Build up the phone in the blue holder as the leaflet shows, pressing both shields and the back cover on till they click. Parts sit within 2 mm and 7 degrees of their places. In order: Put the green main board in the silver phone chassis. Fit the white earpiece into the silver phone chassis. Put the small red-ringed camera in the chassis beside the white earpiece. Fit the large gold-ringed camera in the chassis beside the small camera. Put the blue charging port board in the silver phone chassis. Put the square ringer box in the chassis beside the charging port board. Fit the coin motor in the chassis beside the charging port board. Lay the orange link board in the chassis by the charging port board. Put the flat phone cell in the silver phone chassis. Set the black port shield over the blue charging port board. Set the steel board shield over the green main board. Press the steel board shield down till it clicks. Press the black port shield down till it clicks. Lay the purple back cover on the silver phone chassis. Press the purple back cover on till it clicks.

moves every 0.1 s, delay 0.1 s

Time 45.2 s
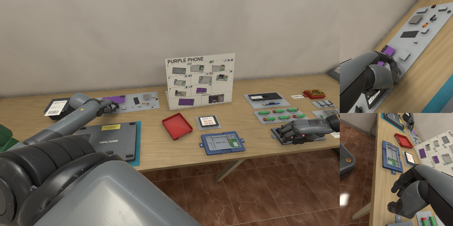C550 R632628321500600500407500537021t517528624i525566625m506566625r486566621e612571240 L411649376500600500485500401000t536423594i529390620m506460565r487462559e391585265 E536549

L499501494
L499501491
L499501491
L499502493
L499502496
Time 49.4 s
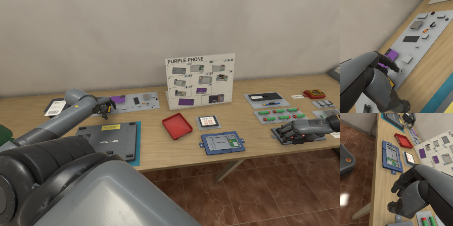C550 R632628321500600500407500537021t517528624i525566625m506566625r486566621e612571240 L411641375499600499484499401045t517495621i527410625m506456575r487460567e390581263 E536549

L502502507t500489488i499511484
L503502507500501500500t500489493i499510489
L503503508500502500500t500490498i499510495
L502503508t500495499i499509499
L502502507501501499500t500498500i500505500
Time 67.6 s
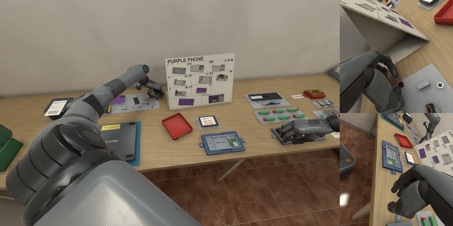C550 R632628321500600500407500537021t517528624i525566625m506566625r486566621e612571240 L476648414500600500404500471010t518472608i526435609m506456574r487460567e427584326 E536549

L500508500
L500508500
L500506500
L500503500
L500502500
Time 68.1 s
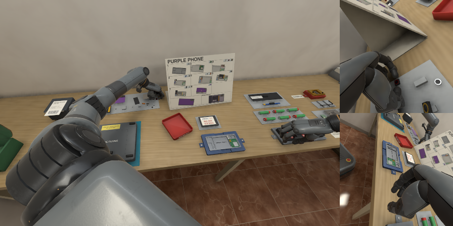C550 R632628321500600500407500537021t517528624i525566625m506566625r486566621e612571240 L476652414500600500404500471010t518472608i526435609m506456574r487460567e429585326 E536549

hold
Lt500499500i500502500
Lt500496500i500505500
L500501500i500501500
Li500499500
hold
Li500499500
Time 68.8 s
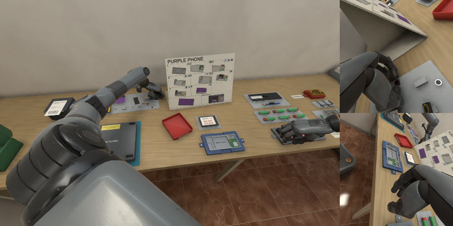C550 R632628321500600500407500537021t517528624i525566625m506566625r486566621e612571240 L476652414500600500404500471007t518469607i525436609m506456574r487460567e429585326 E536549

Lt500503500i500501499
Lt500501500i500504499m500500499r500500499
Lt500499499i500505498m500500497r500500497
hold
L499501499m500500497r500500497
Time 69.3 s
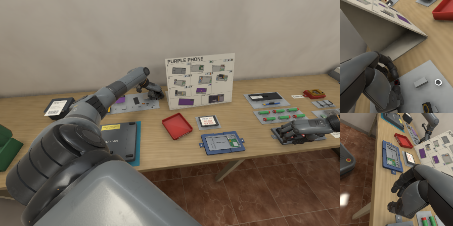C550 R632628321500600500407500537021t517528624i525566625m506566625r486566621e612571240 L476652414500600500404500471006t518469606i525437609m506456572r487460565e429585326 E536549

L499501499m500500497r500500497
Lt500499500m500500497r500500497
L499501500i500503499m500500497r500500497
L499502500m500500497
Lt500499500i500504499m500500497r500499498
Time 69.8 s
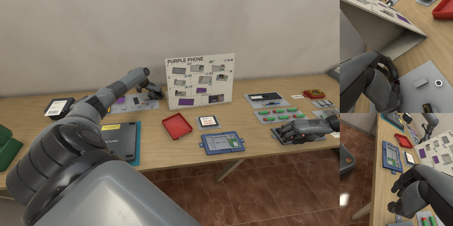C550 R632628321500600500407500537021t517528624i525566625m506566625r486566621e612571240 L476652414500600500404500471004t518467606i525438608m506456568r487460560e429585326 E536549

hold
Lr500499499
Lr500499499
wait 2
L500500500
hold
Lt500498500i500503499
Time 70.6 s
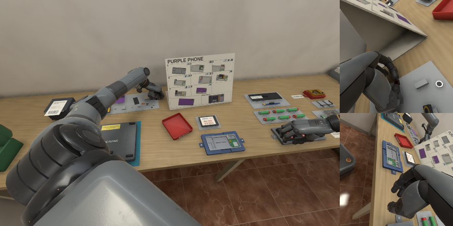C550 R632628321500600500407500537021t517528624i525566625m506566625r486566621e612571240 L476652414500600500404500471003t518467606i525440608m506456566r487458558e429585326 E536549

hold
hold
Lt500501501i500501500m500500502r500501502
Lt499504501i500497500m500500506r500501505
Lt499506502i500495501m500499507r500501505
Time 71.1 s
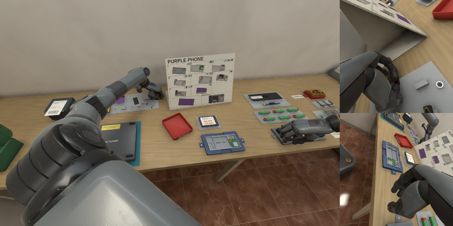C550 R632628321500600500407500537021t517528624i525566625m506566625r486566621e612571240 L476652414500600500404500471002t518466606i525440608m506456567r487459559e429585326 E536549

Lm500500506r500500506
Lt500506502m500500504r500501505
L499501500i500499500
Lt500505502
hold
Lt499504502
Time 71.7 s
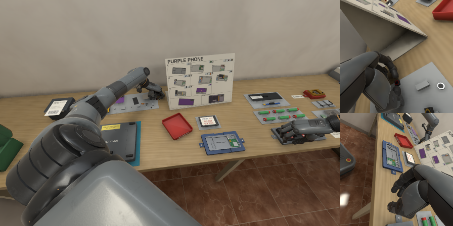C550 R632628321500600500407500537021t517528624i525566625m506566625r486566621e612571240 L476652414500600500404500471010t518471607i526435609m506456575r487460567e429585327 E536549

Lt499504501
L499500500
L499498500
L498496500
L499493500t500500501
L500492499t500498500
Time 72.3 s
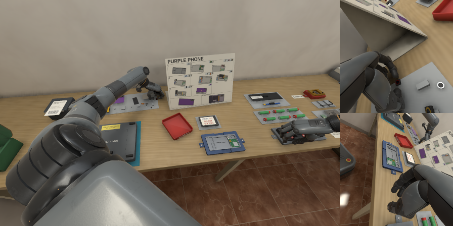C550 R632628321500600500407500537021t517528624i525566625m506566625r486566621e612571240 L475651414500600500404500471013t517475608i526435609m506456575r487460567e428585326 E536549

L501492499t500497499
L501493500
hold
L500498500
hold
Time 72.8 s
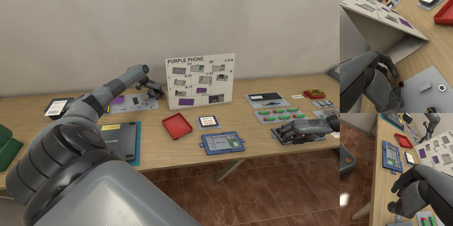C550 R632628321500600500407500537021t517528624i525566625m506566625r486566621e612571240 L476648414500600500404500471010t517472607i526435609m506456575r487460567e427584326 E536549

hold
L500501500
L500503500500502500500
L500506500500504500500
L501508499
L501509499
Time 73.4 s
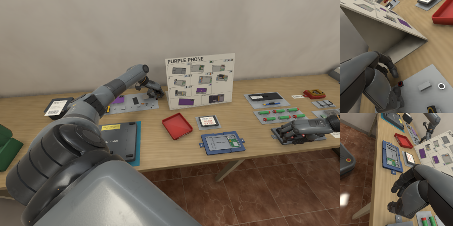C550 R632628321500600500407500537021t517528624i525566625m506566625r486566621e612571240 L476649414500600500403500475010t517472607i526435609m506456575r487460567e429585327 E536549

L500507500
L499505500
L500503500
L500502500
hold
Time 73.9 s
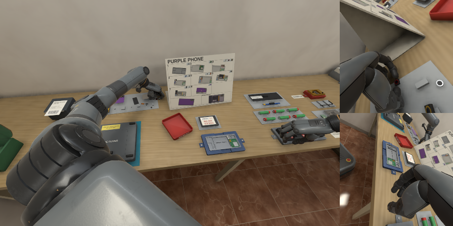C550 R632628321500600500407500537021t517528624i525566625m506566625r486566621e612571240 L476652414500600500403500475010t517472607i526435609m506456575r487460567e430585327 E536549

Lt501498501i500503500
Lt500497501i499505500
hold
Lt500497501i500505500
Lt500497500i499505500
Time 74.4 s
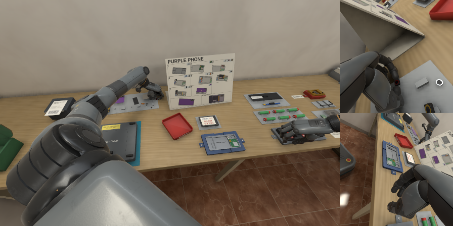C550 R632628321500600500407500537021t517528624i525566625m506566625r486566621e612571240 L476652414500600500403500475006t517470607i525440609m506456575r487460567e430585327 E536549

L501502500i500500499
Lt500497500i500499499
L500501499t500497500
Lt500497500
Lt500496500
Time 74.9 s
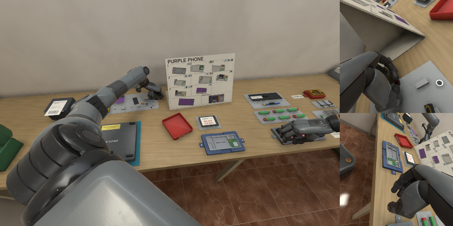C550 R632628321500600500407500537021t517528624i525566625m506566625r486566621e612571240 L476652414500600500403500475002t517467607i525440609m506456575r487460567e430585327 E536549

hold
Lt500497500
Lt500497500
Lt500501500i500501500
Lt501499499i500504498m500500498r500500498
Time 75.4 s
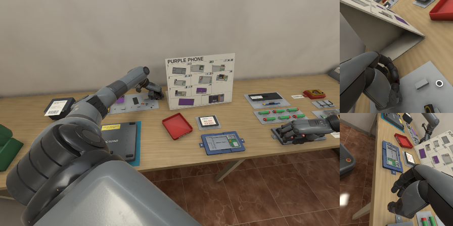C550 R632628321500600500407500537021t517528624i525566625m506566625r486566621e612571240 L476652413500600500403500475000t517464607i525440609m506456575r487460567e430585327 E536549

L500502500m500500497r500500497
Lt501498499
L500501500i500503499m500500497r500500497
Lm500500497r500500497
Lm500500497r500500497
Lm500500497r500500497
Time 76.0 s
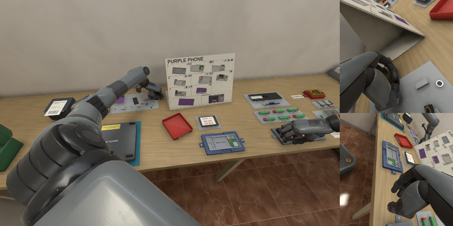C550 R632628321500600500407500537021t517528624i525566625m506566625r486566621e612571240 L476652414500600500403500475000t517464606i525441608m506456570r487460563e430585327 E536549

hold
Lm500500497r500499498
L500500500
L500498500
L500495500r500499499
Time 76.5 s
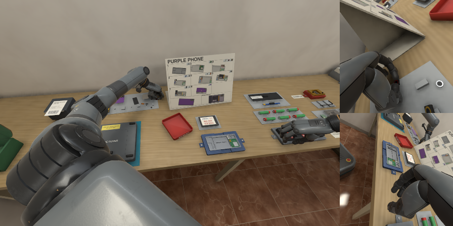C550 R632628321500600500407500537021t517528624i525566625m506566625r486566621e612571240 L476652413500600500403500475000t517464607i525441608m506456566r487459559e430585327 E536549

L500492500
L499489498t501497499r500499499
L497486490t500497499
L495483481500499500500
L492479471
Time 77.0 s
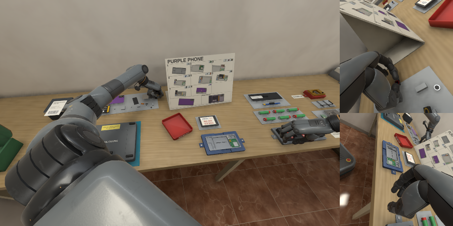C550 R632628321500600500407500537021t517528624i525566625m506566625r486566621e612571240 L475646410500600500403500475000t517464607i525442608m506456565r487458558e425584325 E536549

L490477462
L488479453499499500500
L489484445499498500500
L496491441
L507496443499499499500e472478468
